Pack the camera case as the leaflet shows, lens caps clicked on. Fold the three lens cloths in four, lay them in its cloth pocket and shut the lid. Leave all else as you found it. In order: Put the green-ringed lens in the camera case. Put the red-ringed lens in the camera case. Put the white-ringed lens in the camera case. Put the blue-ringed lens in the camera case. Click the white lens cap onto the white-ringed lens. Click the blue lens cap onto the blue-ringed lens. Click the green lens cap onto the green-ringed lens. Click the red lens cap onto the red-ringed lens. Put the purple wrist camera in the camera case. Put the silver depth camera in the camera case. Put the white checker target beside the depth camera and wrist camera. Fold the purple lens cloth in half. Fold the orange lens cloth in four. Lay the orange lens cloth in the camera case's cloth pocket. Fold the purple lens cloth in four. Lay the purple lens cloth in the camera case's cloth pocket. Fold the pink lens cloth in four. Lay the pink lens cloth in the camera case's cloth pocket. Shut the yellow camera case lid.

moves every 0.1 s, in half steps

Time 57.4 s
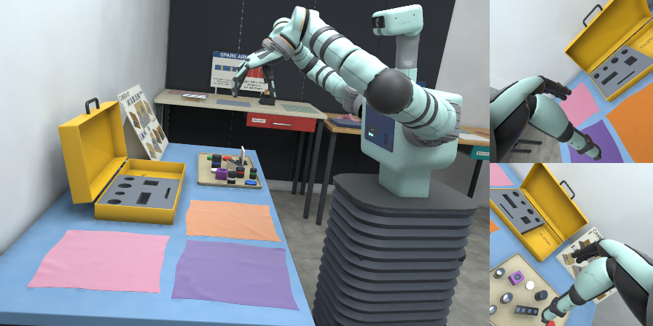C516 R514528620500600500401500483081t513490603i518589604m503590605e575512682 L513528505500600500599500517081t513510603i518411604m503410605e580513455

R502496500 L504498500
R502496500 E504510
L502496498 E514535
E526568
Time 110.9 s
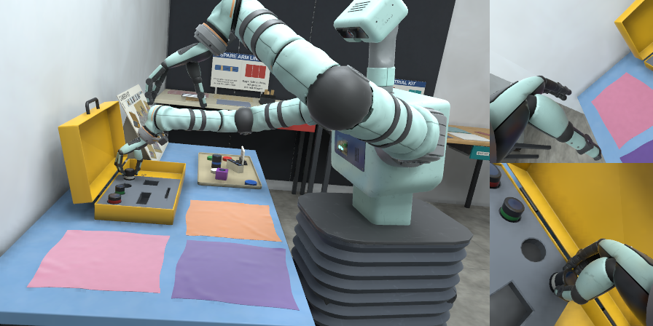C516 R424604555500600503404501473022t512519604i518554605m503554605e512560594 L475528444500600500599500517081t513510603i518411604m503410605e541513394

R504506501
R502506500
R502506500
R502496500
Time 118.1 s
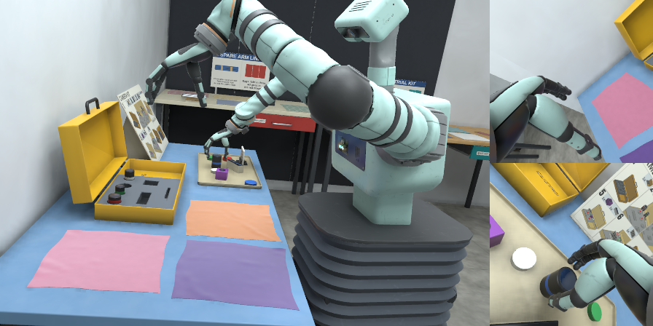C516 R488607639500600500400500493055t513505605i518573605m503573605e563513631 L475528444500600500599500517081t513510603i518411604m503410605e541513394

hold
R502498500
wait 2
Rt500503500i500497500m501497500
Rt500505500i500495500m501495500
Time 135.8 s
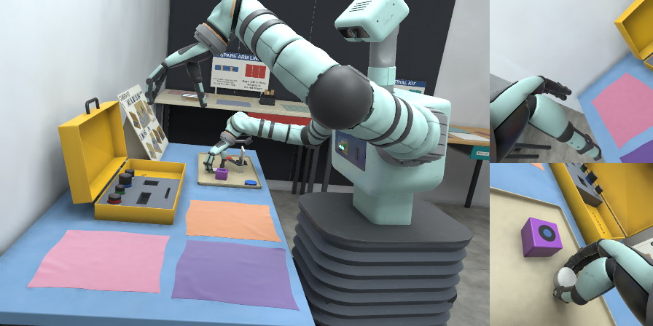C516 R489616623500600500419500441029t513518604i519559605m504560605e578575627 L475528444500600500599500517081t513510603i518411604m503410605e541513394

hold
R502484498t501514497i499491498m500494498
R502470498
R502456498
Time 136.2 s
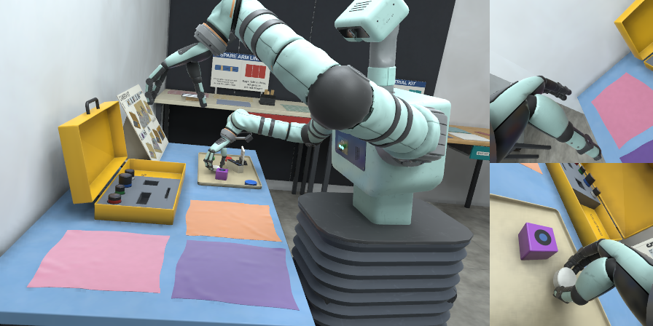C516 R489612623500600500419500441030t513517604i518559605m503560605e578573628 L475528444500600500599500517081t513510603i518411604m503410605e541513394

R502442498
R502428498
R500418498e493460517
R497422491t501516496i499490497m501493498
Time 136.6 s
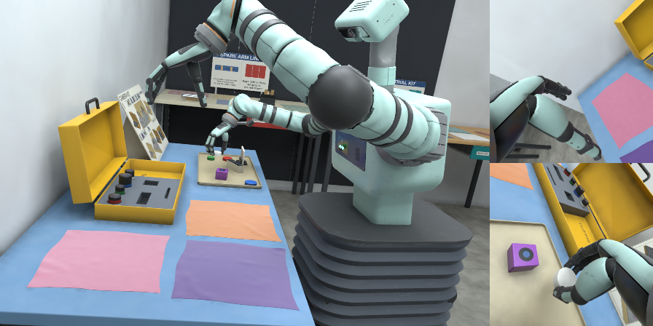C516 R488597623500600501419500441030t513517604i518559605m503560605e578565632 L475528444500600500599500517081t513510603i518411604m503410605e541513394

R489432484t501518496i499488497
R475450471500504500500t501516496i499490497
R463468459500508500500t501514497i499491498m500494498
R455482447500510502500
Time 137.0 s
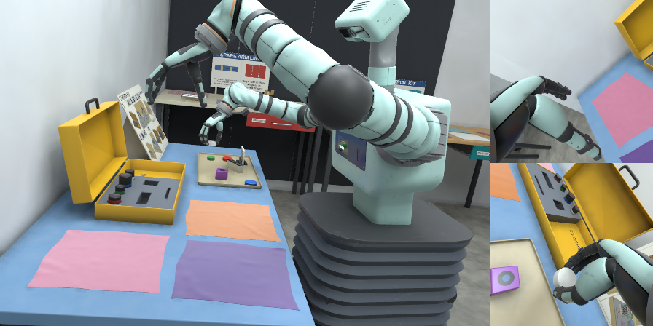C516 R483588617501600501417501444030t513517604i518559605m504560605e572557634 L475528444500600500599500517081t513510603i518411604m503410605e541513394

R448490440500510502500t501517496i499490497m500493498
R444494437500508502500t501519496i499489497
R444496437500508502500t501521495i499487497m500492498e436502484
R444496437500510502500e433510478
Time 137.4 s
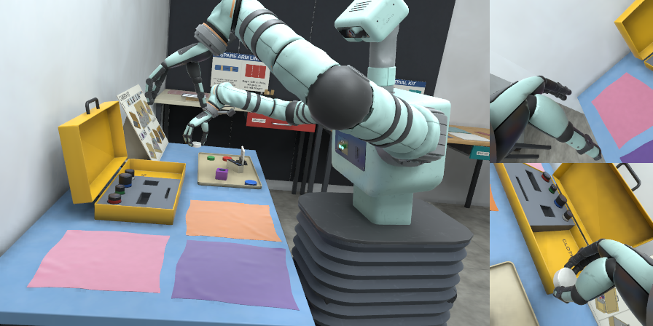C516 R470587604501600501413501450029t513517604i518559605m503560605e559555632 L475528444500600500599500517081t513510603i518411604m503410605e541513394

R442496437498510502500
R445496435498508502500i499487496m501492497
R445496435500508502500
R443496435500510502500
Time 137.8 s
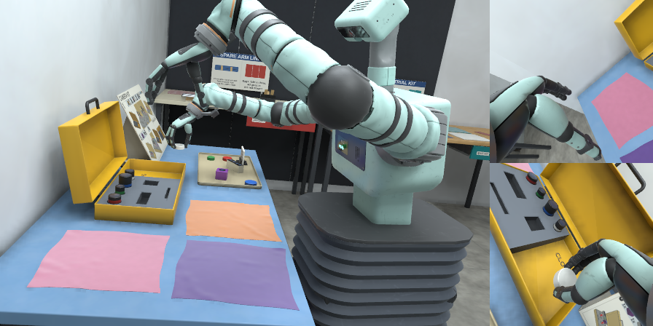C516 R455587589501600500410501457029t513517605i518558605m503559605e544557626 L475528444500600500599500517081t513510603i518411604m503410605e541513394

R442496437500510502500
R443496435500510502500
R445496435500508502500
R445496435499508504500
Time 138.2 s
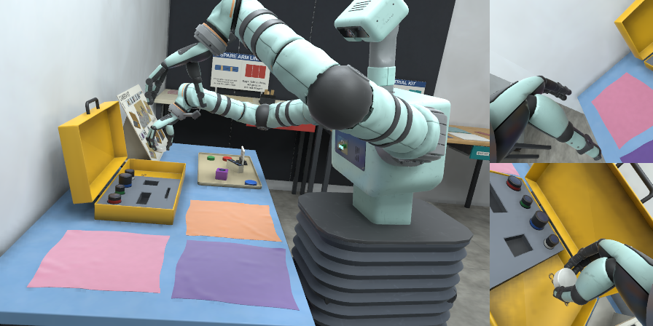C516 R442587575501600500407501464029t513517605i518558605m503559605e530559616 L474528444500600500599500517081t513510603i518411604m503410605e541513394

R445496435501510504500
R445496435502510502500
R445496435500508502500
R448502438500508502500
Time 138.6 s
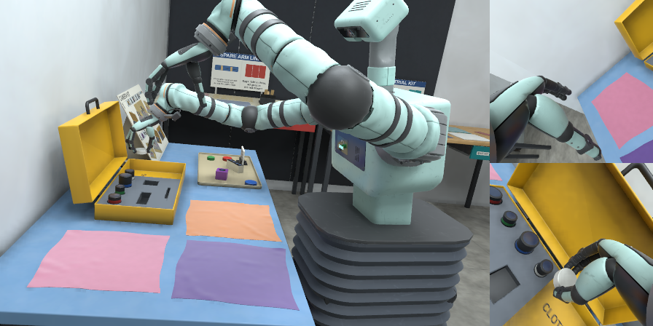C516 R429587562501600500404500471029t513517605i518558605m503559605e517560602 L475528444500600500599500517081t513510603i518411604m503410605e541513394

R455512447500508502500
R474528467
R491540484502502502500
R499536494t501518495i500490497m501494498
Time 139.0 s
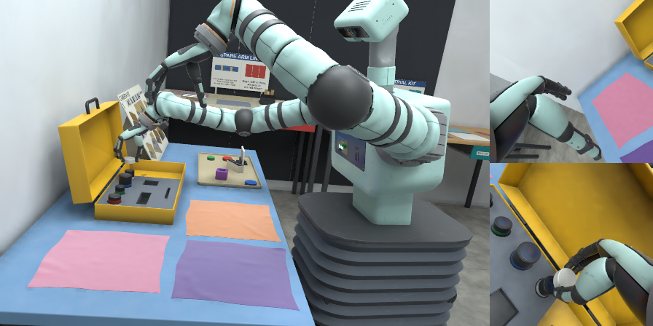C516 R423595556500600500403500474029t513517605i518558605m503559605e512561592 L475528444500600500599500517081t513510603i518411604m503410605e541513394

R502526498t500515497i500492498m501495499
R502514498
hold
Rm500494498
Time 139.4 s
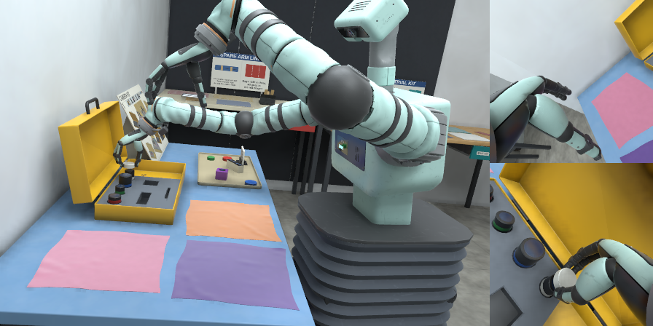C516 R423598555500600500403500474030t512517605i518558605m504560606e513563592 L475528444500600500599500517081t513510603i518411604m503410605e541513394

hold
R504498501
hold
R504498499t502515497
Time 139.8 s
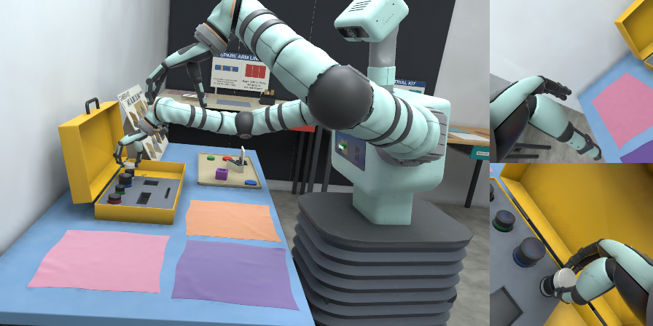C516 R423598555500600500403500474030t512517605i518558605m504560605e513563592 L475528444500600500599500517081t513510603i518411604m503410605e541513394

R504500499502498500500
R505502497
R505502497
R504502499502500500500
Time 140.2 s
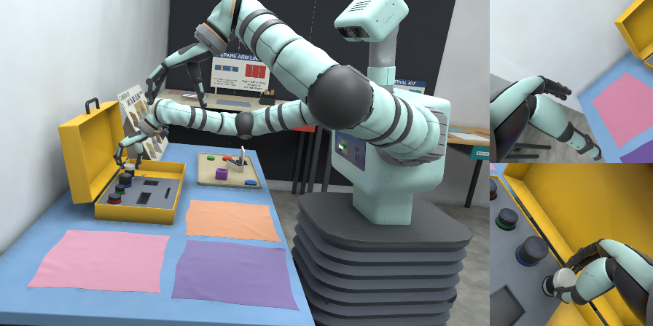C516 R424599555500600501404500473030t512517605i518558605m504560605e513564592 L475528444500600500599500517081t513510603i518411604m503410605e541513394

R504504499
R504504499
R504502499
R502502500
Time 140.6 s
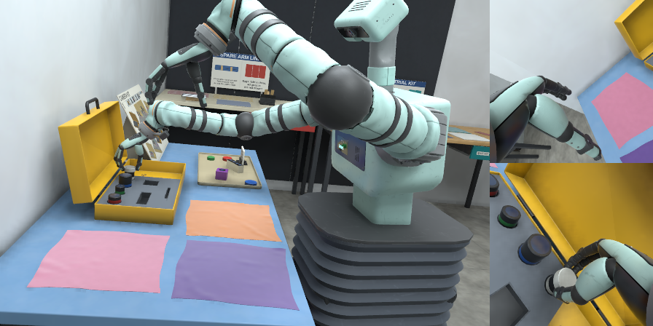C516 R424601555500600502404500473030t512517605i518558605m504560605e513565592 L475528444500600500599500517081t513510603i518411604m503410605e541513394

R502502500
R504502501
R504504501
R502504500
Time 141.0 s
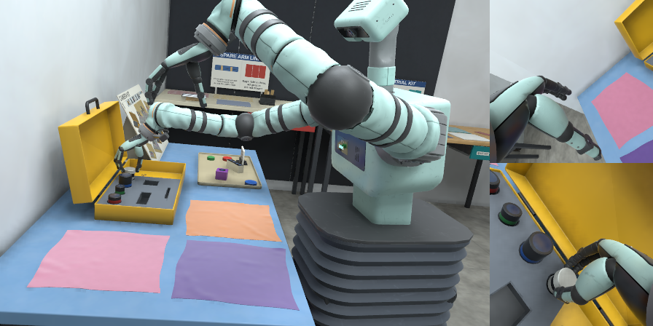C516 R424602555500600502404500473030t512517605i518558605m504560605e513565592 L475528444500600500599500517081t513510603i518411604m503410605e541513394

R502504498
R502504498t502516496i499491498
R502506500t503518495i499490497m500493498
R502506500t503520495i499489497
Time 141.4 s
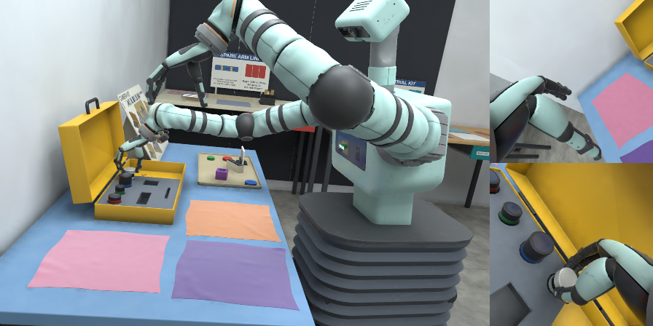C516 R424602555499600502404500473029t513517604i518558605m503560605e513565591 L475528444500600500599500517081t513510603i518411604m503410605e541513394

R502506500500500498500t503521495i499488497m500492498
R502498500500500500500
R502498500500500500500
R502500500
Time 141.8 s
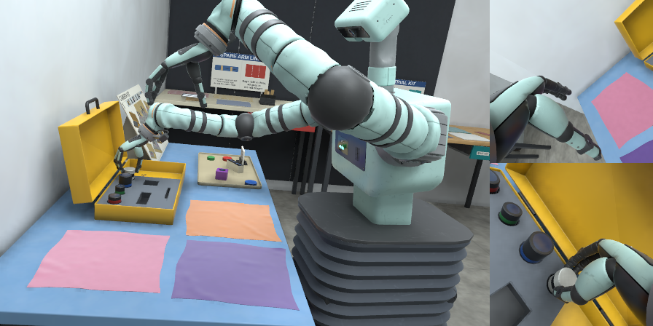C516 R424602555500600502404500473029t514517604i518558605m503559605e513565591 L475528444500600500599500517081t513510603i518411604m503410605e541513394

hold
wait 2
Rt500521495
R504502501t501529490i499482494m501490496
R504506501t502531489i499481494m501489496
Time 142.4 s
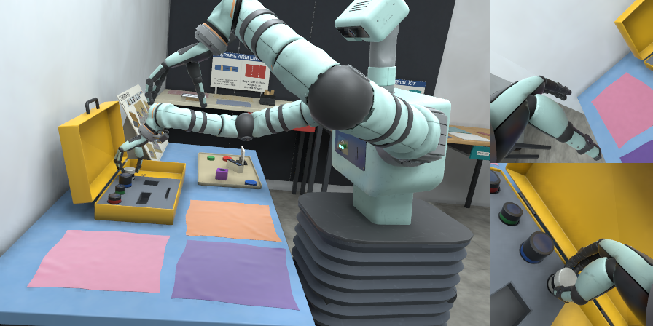C516 R424602555500600502404500473028t513518604i518558605m503559605e513565591 L475528444500600500599500517081t513510603i518411604m503410605e541513394

R502510500t502533488i499479493m501487496
R502510500
R502510500i499480493
R502510500
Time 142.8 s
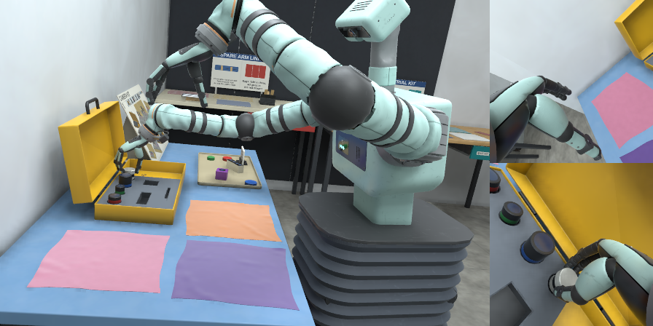C516 R424603555499600502404500473028t513518604i518557605m503559605e513565591 L475528444500600500599500517081t513510603i518411604m503410605e541513394

R502512500
hold
R504512503
hold
hold
R502514502
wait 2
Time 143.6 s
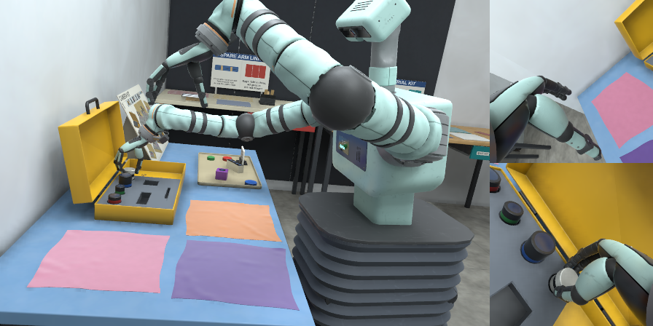C516 R424603555499600502404500473027t513518604i518557605m503559605e513566591 L475528444500600500599500517081t513510603i518411604m503410605e541513394

R502512502
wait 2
R502502502t502531489i499482494
R502504502t502528491i499484495m501489497
R504504503t501526491i499485495
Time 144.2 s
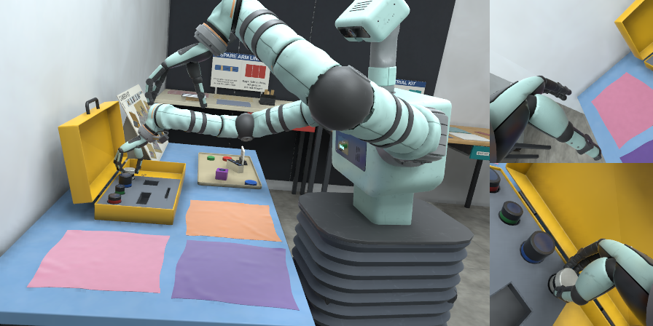C516 R424603555500600502404500473028t513518604i518557605m503559605e513565591 L475528444500600500599500517081t513510603i518411604m503410605e541513394

R504500503t501525492i499486496m501490497
Rt501524493i499487496
Rt501523493
Rm501490497
Rt501523494
hold
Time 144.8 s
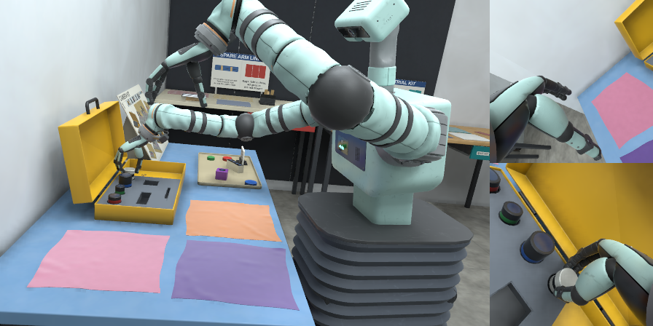C516 R424603555500600502404500473028t512517604i518557605m504559605e513565591 L475528444500600500599500517081t513510603i518411604m503410605e541513394

R504498501t501522494i499488497m501491497
R504496501
R502494502
R502492500t500516497i498492498m500493498
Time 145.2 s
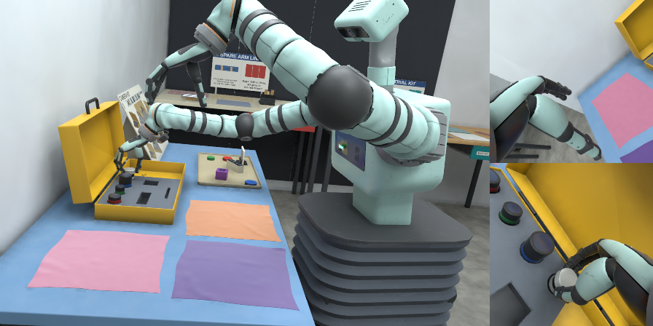C516 R424602555500600502404500473028t512517604i518557605m504560605e513565591 L475528444500600500599500517081t513510603i518411604m503410605e541513394

R504492501
hold
Rt502516496
hold
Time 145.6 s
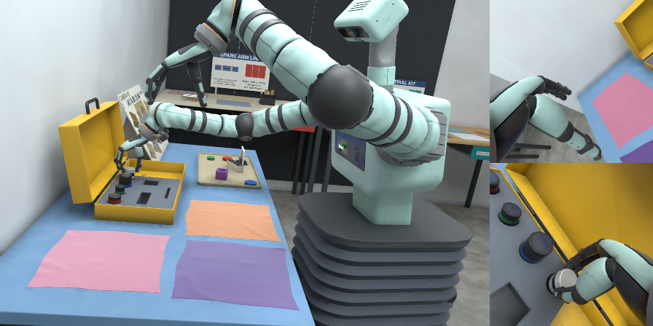C516 R424602555500600502404500473029t511517605i517557605m504560606e513565591 L475528444500600500599500517081t513510603i518411604m503410605e541513394

hold
R502498498
hold
R504500499
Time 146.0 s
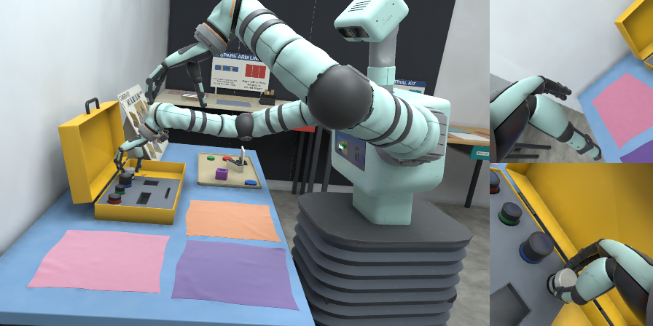C516 R424602555500600502404500473029t512517604i517558605m504560606e513565591 L475528444500600500599500517081t513510603i518411604m503410605e541513394

hold
hold
R502498500
hold
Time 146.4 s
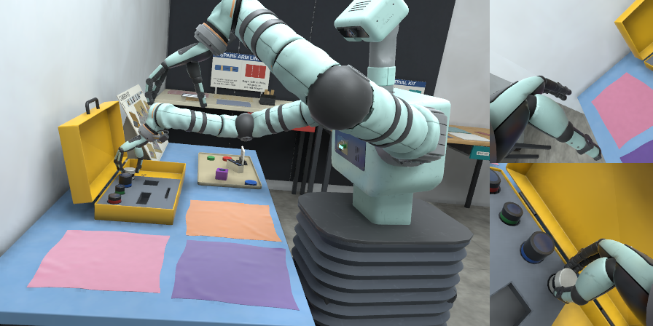C516 R424602555500600502404500473029t513517604i517558605m504560606e513565591 L475528444500600500599500517081t513510603i518411604m503410605e541513394

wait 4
R504500501
hold
Rt500517496i500491497m501492497
Rt500519495i500489497m501491497
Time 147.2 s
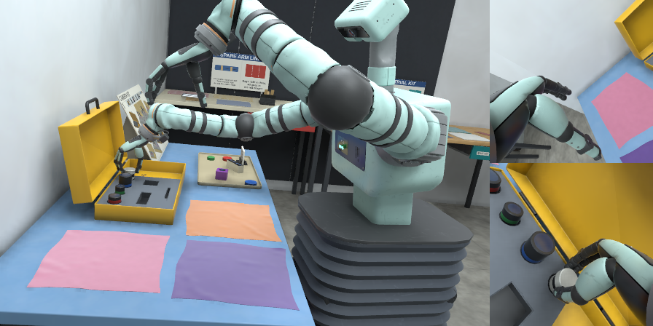C516 R424602555500600502404500473029t513517604i517558605m504560606e513565591 L475528444500600500599500517081t513510603i518411604m503410605e541513394

Rt500521495i500488497
Rt500511498i499494499m500495499
Rt500499500i499500500m499500500
Ri499501500m500501500
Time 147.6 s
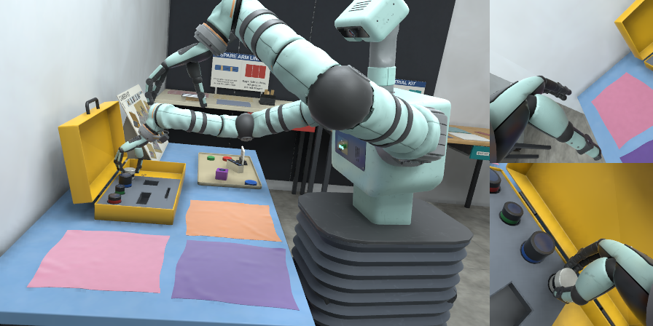C516 R424603555500600502404500473030t512516605i518558605m503560606e513565591 L475528444500600500599500517081t513510603i518411604m503410605e541513394

Rt500499500i500502500m500502500
Rt500498500i500502500m500502500
Rt500497500i500502500m500503500
R502496500t500492500i500510500m500508500
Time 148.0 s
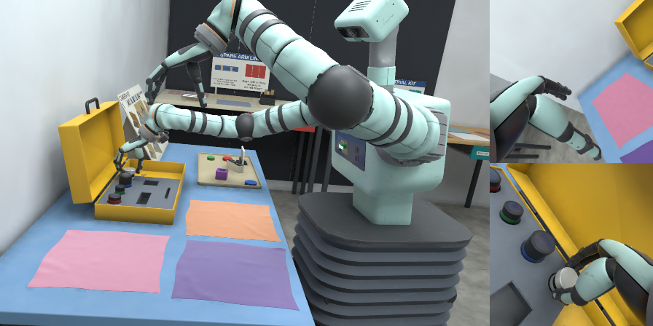C516 R424603555500600502404500473036t512514605i517561606m503563606e513566591 L475528444500600500599500517081t513510603i518411604m503410605e541513394

Rt500494500i500510500m500508500
Ri500507500
hold
hold
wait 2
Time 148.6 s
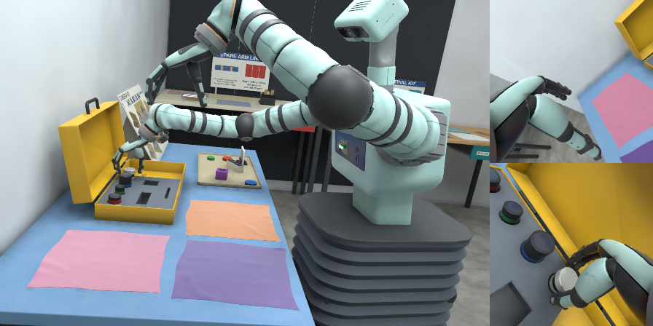C516 R424603555500600502404500473050t512508605i518570606m503571606e513565591 L475528444500600500599500517081t513510603i518411604m503410605e541513394

hold
R502484498t500498500i500501500m500501500
R502470500
R504454501498500500500
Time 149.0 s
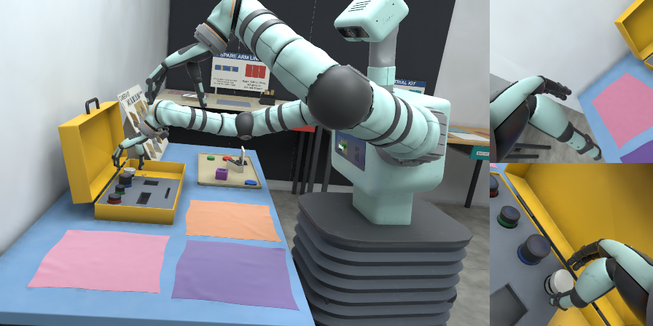C516 R424600555500600502404500473052t512507605i518571606m503571606e513564592 L475528444500600500599500517081t513510603i518411604m503410605e541513394

R506444501
R515442505498498500500
R530446512498496500500
R551462521498494500500
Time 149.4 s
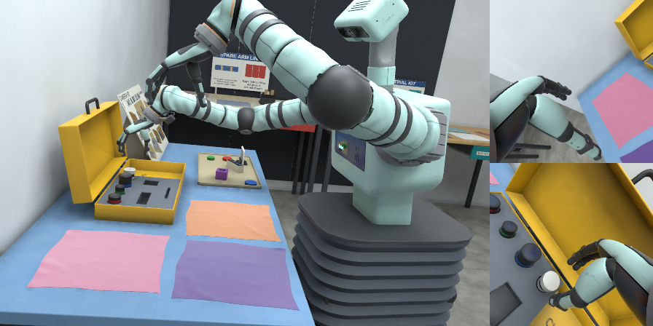C516 R429587557500600500404500471052t512506605i518571606m503572606e514560596 L475528444500600500599500517081t513510603i518411604m503410605e541513394

R570482529500492500500
R579492535500492498500
R581496535498490498500
R581498535498490498500
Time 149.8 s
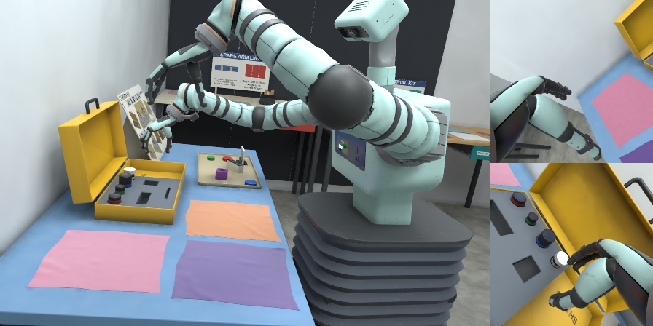C516 R446586564499600500406499465052t512506605i518571606m503572606e525561611 L475528444500600500599500517081t513510603i518411604m503410605e541513394

R581498535500490498500
R583498533500490498500
R583498533498490498500
R583498535498490498500e571480547
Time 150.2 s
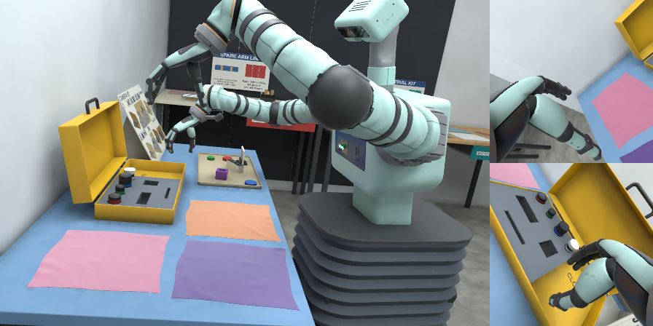C516 R463586572499600500409499458052t512506605i518571606m503572606e541557624 L475528444500600500599500517081t513510603i518411604m503410605e541513394

R583498535500490498500e572478542
R583498535501490496500e574476538
R581498535501490496500e577480532
R581498533500492498500e581490525
